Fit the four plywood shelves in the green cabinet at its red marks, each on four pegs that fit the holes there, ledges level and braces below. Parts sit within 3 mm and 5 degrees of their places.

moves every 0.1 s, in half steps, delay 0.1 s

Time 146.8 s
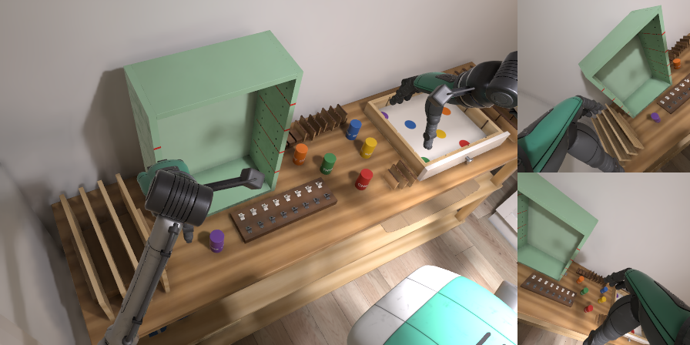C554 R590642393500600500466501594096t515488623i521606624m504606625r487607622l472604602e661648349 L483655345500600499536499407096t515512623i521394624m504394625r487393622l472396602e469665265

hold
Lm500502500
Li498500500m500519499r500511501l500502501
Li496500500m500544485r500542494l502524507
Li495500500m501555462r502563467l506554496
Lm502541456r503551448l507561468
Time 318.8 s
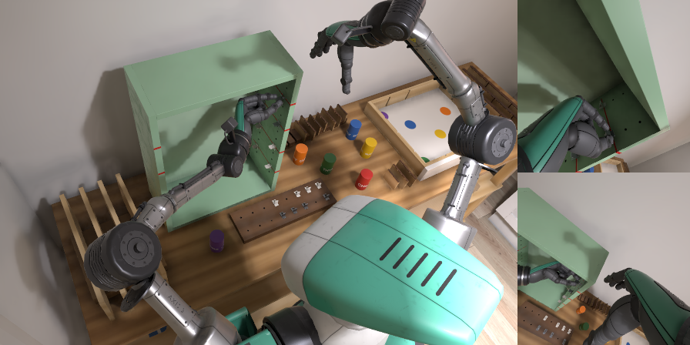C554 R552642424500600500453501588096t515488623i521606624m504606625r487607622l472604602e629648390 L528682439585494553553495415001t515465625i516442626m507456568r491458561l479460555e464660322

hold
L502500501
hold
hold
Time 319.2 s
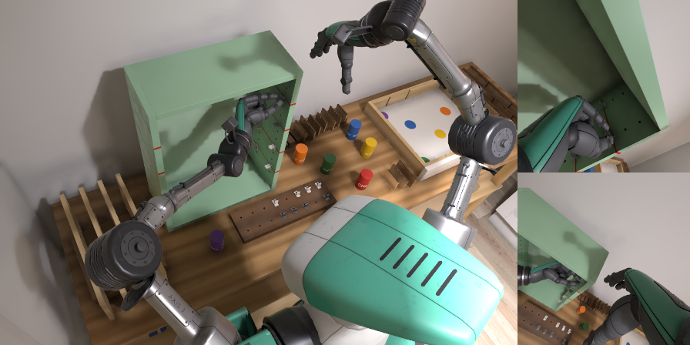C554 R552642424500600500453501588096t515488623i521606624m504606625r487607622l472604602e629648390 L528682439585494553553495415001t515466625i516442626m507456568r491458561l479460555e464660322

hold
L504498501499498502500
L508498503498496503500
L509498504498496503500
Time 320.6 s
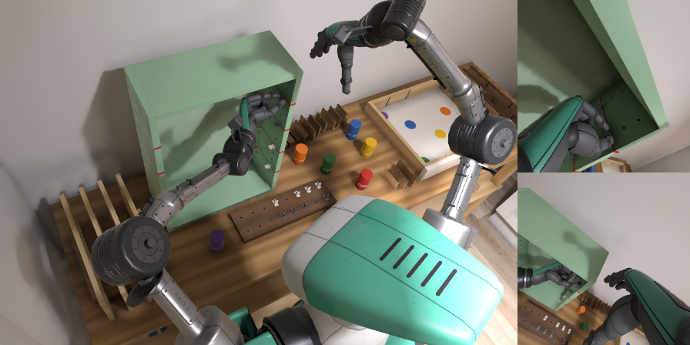C554 R552642424500600500453501588096t515488623i521606624m504602625r487605622l472604602e629648390 L530682440584496555555495416001t515466625i516442626m507456568r491458561l479460555e467656323

Rm502458453r502447450l507438471
Ri498500500m502482464r502474451l505459452
Rr501495473l502486462
Rl500500482
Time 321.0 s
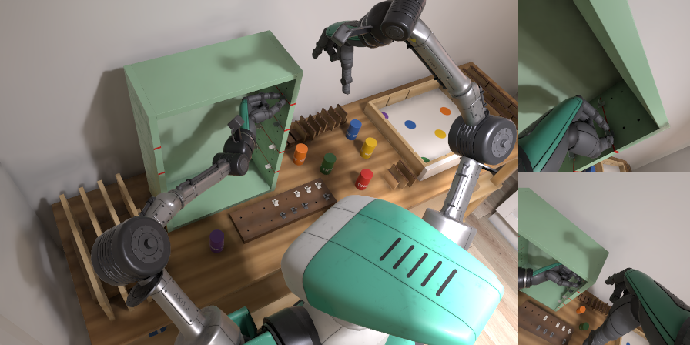C554 R552642424500600500453501588072t515488623i516604624m506545580r489540576l479538578e629648390 L530682440584496555555495416001t515466625i516442626m507456568r491458561l479460555e467656323

hold
Rr500501499 Lt500497499i500503499
Rr500501499 Lt500499500i500501500
Lt500501500i500499500
Lt500502500i500498500
Lt500502500i500498500
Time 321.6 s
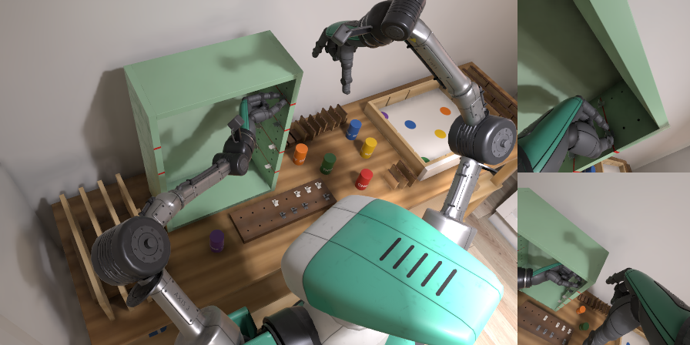C554 R552642424500600500453501588072t515488623i516605624m506543575r490540567l478538560e629648390 L530682440584496555555495416003t515467625i516441626m507456568r491458561l479460555e467656323

Lt500503500i500497500
Lt500504500i499495500m500500502r500500502l500500502
Lt500502499i499496499m500501503l500501502
Lm500501504l500501503
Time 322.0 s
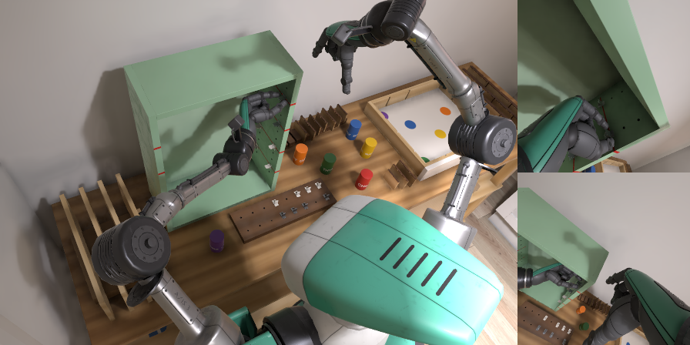C554 R552642424500600500453501588072t515488623i516605624m506543575r490540567l478538560e629648390 L530682440584496555555495416009t515470625i516437626m507456569r491459562l479460556e468656323

Lm499501503r499500502
Lm499500502l500500502
Lm500500502r500500502
Ll500500501
Lr500501501
Lr500501501
Rt500505501i500495501 L497498498
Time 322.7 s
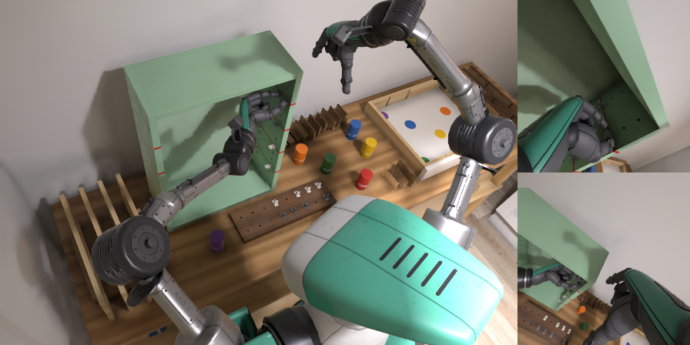C554 R552642424500600500453501588072t515488623i516605624m506543575r490540567l478538560e629648390 L530682440584496555555495416009t515470624i515436625m507457574r490459565l478461559e468656323

Rt500511501i500490501 L490498493
Rt500512501i500489501 L482500488
Rt500513500i500487500 L474500485
Rt500512500i500487500 L464498479500502500500
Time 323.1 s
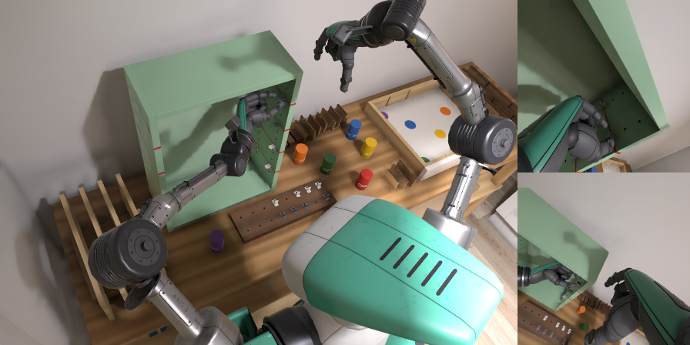C554 R553642424500600500453501588057t515498624i516596625m506543575r490540567l478538560e629648390 L528682438583496555555495416009t515470624i515436625m507457574r490460566l478461559e466657321

Rt500513500i500487500 L453496466500504500500
Rt500513500i500487500 L470486451504510501500
Rt500512500i500488500 L508470438512520501500e455540456
Rt500510500i500488500 L544458433514528500500e463542469
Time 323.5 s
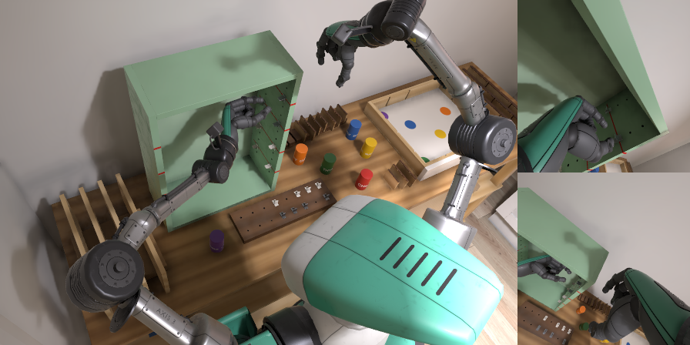C554 R552642424500600500453501588034t515513624i516579625m506543575r490540567l478538560e629648390 L520681431585496552552496415009t515470624i515435625m507457574r490460566l478461559e457662313

Rt500509500i500489500 L565454438513530499500e474540485
Rt500509500i500496500 L572456445513530499500e483536501
Rt500503500i500496500 L575452449513528499500e489530509
Rt500504500 L572448449513526499500e492524512
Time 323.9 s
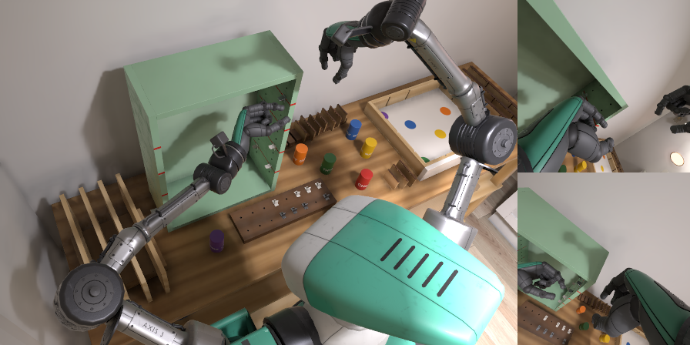C554 R553642424500600500453501588015t515525624i516567625m506543574r490540567l478538560e629648390 L533671417594491533533504406009t515470624i515435625m507457574r490460566l478461559e451669308

Rt500503499i500496499r500500499l501501499 L572446449512526501500
Rt501517495i502483495m500500498r500500497l501501498 L572444449513526502500
Rt500502500i500498500m500501500r500500499l500500499 L569444450514524500500
Rt501511497i501490497m500500498r500500499l500500499 L566444448513524499500
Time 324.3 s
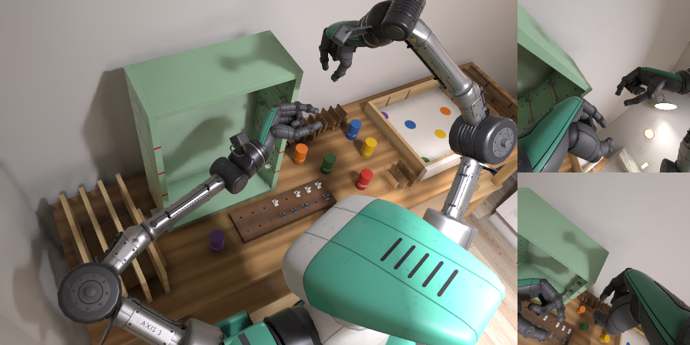C554 R552642424500600500453501588005t515532623i516560624m506543574r490540565l479539559e629648390 L548660406599490513515513402009t515470624i515435625m507457574r490460566l478461559e451674312

Rt499493502i498509502m500500501r500500501l500500501 L565442445513524499500
Ri499507502r500500501 L561444444513522499500
L558448445510520499500
L549456451510518499500
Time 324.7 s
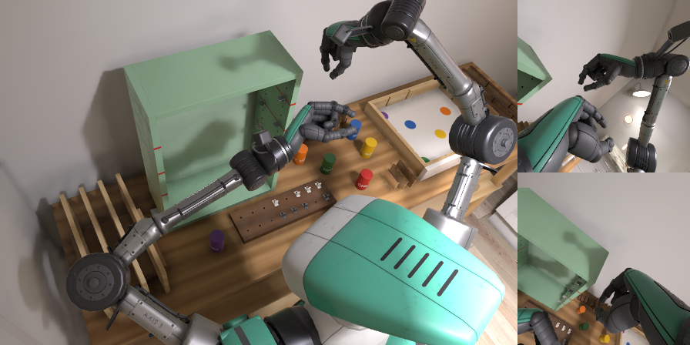C554 R552642424500600500453501588005t515533623i516561624m506543574r490540565l479539559e629648390 L562647394599489495498522403009t515470624i515435625m507457574r490460566l478461559e452680320

L539464459508514498500
L525472469507510497500
L518480476506508499500
R501500498499500502500 L512490486
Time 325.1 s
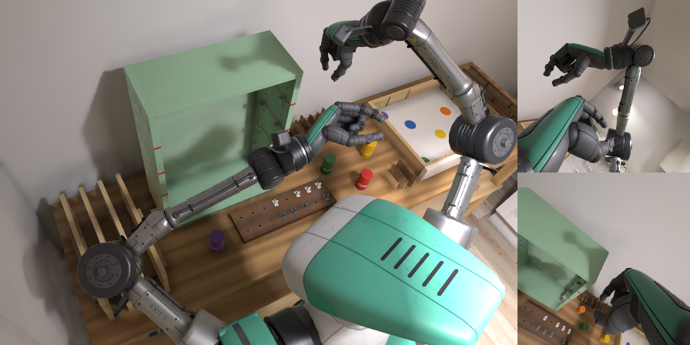C554 R553642424500600500453501588009t515530624i515564626m506543574r490540566l479539559e629648390 L571639384598489484488528405009t515470624i515435625m507457574r490460566l478461559e455682326

R504504498495502504500
R509510497489506509500
R512516496482508512500
R515522496477510516500
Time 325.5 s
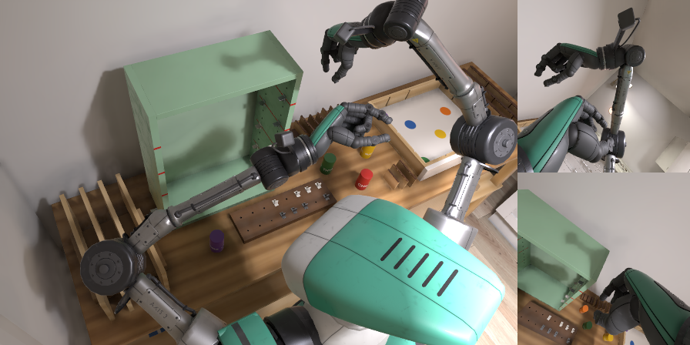C554 R553644423497600496455502589009t515530624i515564626m506543574r490540566l479539559e631649391 L572638382598489482486529405009t515470624i515435625m507457574r490460566l478461559e456683328

R515526496473510518500
R513528494471512519500
R512530493469512518500
R509534494467512514500
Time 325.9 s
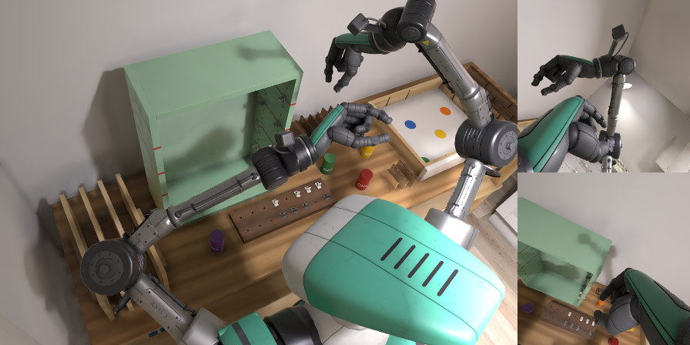C554 R556649422483596478461514591009t515530624i516564626m506543574r490540566l479539560e637655393 L572638383598489482486529405009t515470624i515435625m507457574r490460566l478461559e456683328

R504538493465514513500
R501540496465514513500
R497540498466512511500
R497540498467512510500
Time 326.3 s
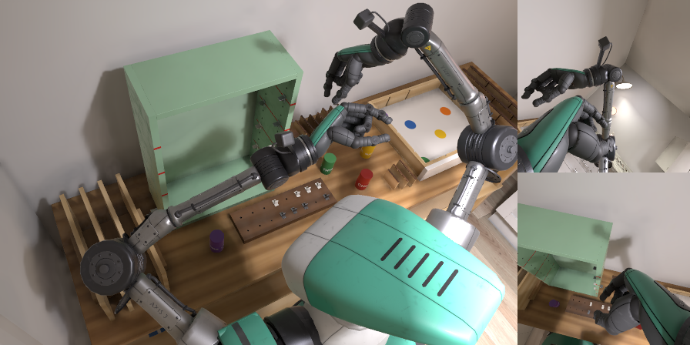C554 R556657420469585457468533589009t515530624i515564626m506543574r490540566l479539560e642662396 L572638383598489482486529405009t515470624i515435625m507457574r490460566l478461559e456683328

R494540498466512508500e518524505
R491542499466512508500
R491540499466512508500
R489542498464512507500
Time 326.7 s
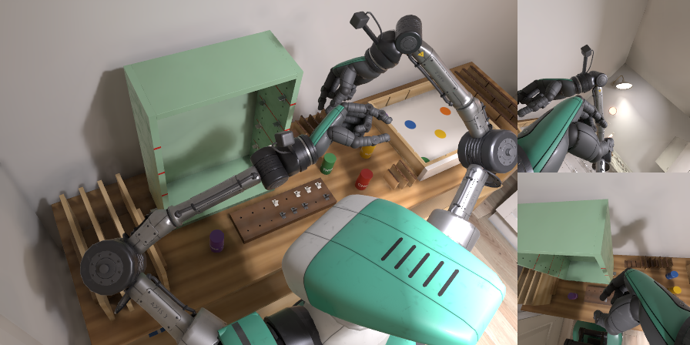C554 R554665419459569441473553580009t515530624i515564626m506543574r490540566l479539560e646668398 L572638383598489482486529405009t515470624i515435625m507457574r490460566l478461559e456683328

R488542499464512507500
R488542499466512508500
R487540498466514508500
R484540499467514507500
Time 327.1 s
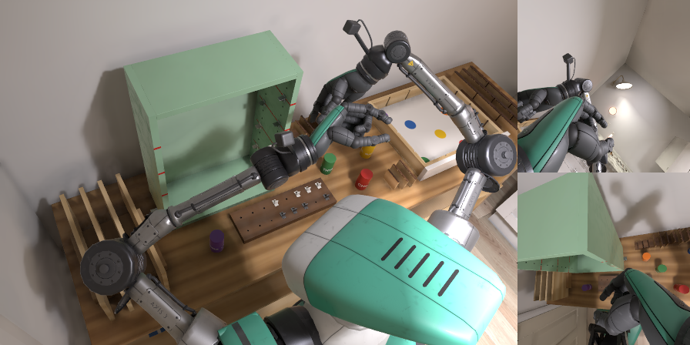C554 R551674418449549429476571566009t515530624i515564626m506543574r490540566l479539560e649674399 L572638383598489482486529405009t515470624i515435625m507457574r490460566l478461559e456683328

R484542499467512507500
R483542501464512507500
R481540500465514506500
R481540500465514506500
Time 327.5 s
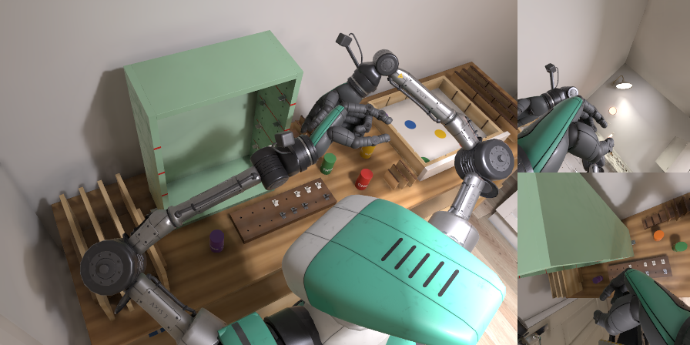C554 R548682417440526425478585548009t515530624i515564626m506543574r490540566l479539560e651681400 L572638383598489482486529405009t515470624i515435625m507457574r490460566l478461559e456683328

R482540498467514507500e511520498
R481540497467514507500e512518496
R479538498465514506500
R478538500465514506500
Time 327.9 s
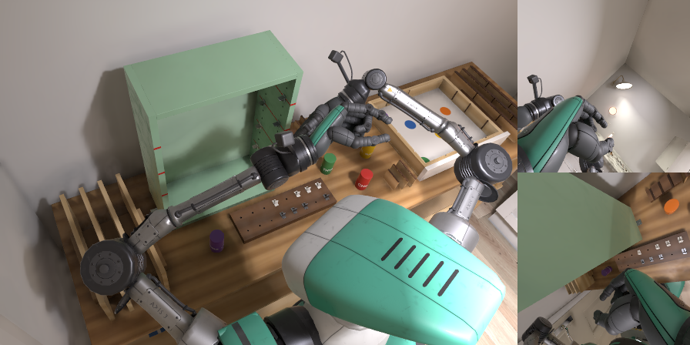C554 R543690417431504428477594527009t515530624i516564626m506543574r490540566l479539560e653685400 L572638383598489482486529405009t515470624i515435625m507457574r490460566l478461559e456683328

R477540499465516506500
R476540496466516504500
R478536497468516505500
R477536499468516505500
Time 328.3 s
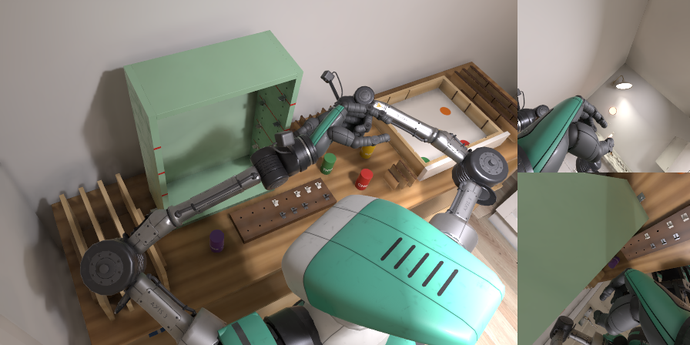C554 R538698417423483438475597504009t515530624i515564626m506543574r490540566l479539560e654690401 L572638383598489482486529405009t515470624i515435625m507457574r490460566l478461559e456683328

R475538498466518504500
R473536497466518504500
R476536496466518504500
R476534496467518502500
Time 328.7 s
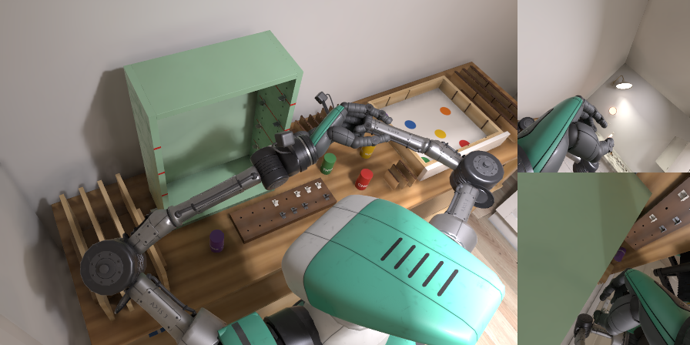C554 R532706417417467455471594484009t515530624i515564626m506543574r490540566l479539560e654695401 L572638383598489482486529405009t515470624i515435625m507457574r490460566l478461559e456683328

R478534497467518502500
R479532496468518501500
R480532494467518500500
R480530494467520500500
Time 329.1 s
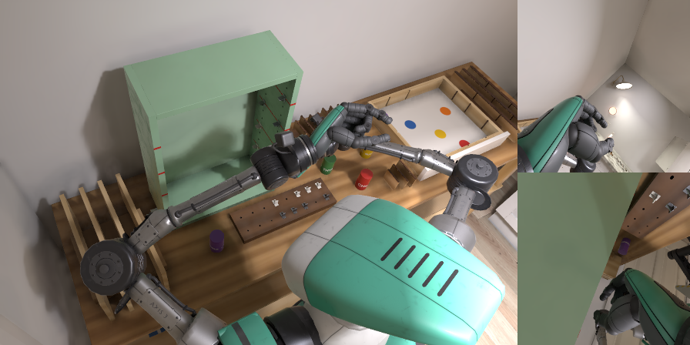C554 R527713417413457476466587465009t515530624i515564626m506543574r490540566l479539560e654699401 L572638383598489482486529405009t515470624i515435625m507457574r490460566l478461559e455683328

R480530494468520498500e496508502
R482528495467518495500
R482526495467518495500
R483526493467520495500
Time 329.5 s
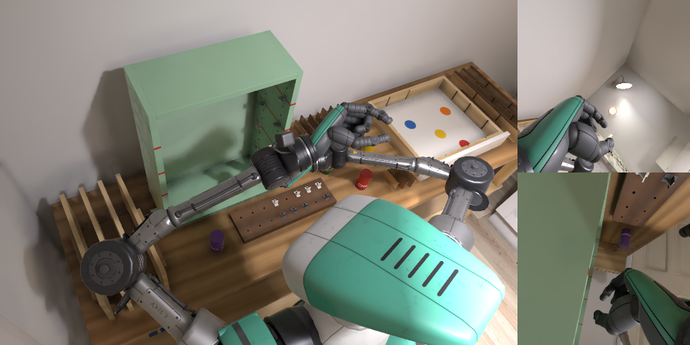C554 R522719417411455500461577450009t515530624i515564626m506543574r490540566l479539560e653701402 L572638383598489482486529405009t515470624i515435625m507457574r490460566l478461559e455683328

R484526495468520493500
R486526496469518492500
R487524494469518492500
R492518494476514493500
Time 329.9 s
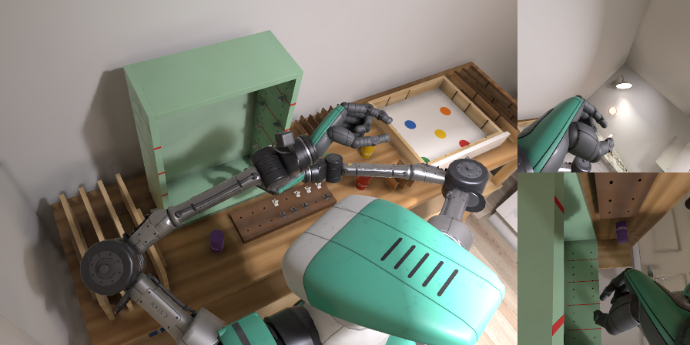C554 R519725417410462523456566439009t515530624i515564626m506543574r490540566l479539560e653705402 L572638383598489482486529405009t515470624i515435625m507457574r490460566l478461559e456683328

R495508497488506497500
R498500499
hold
hold
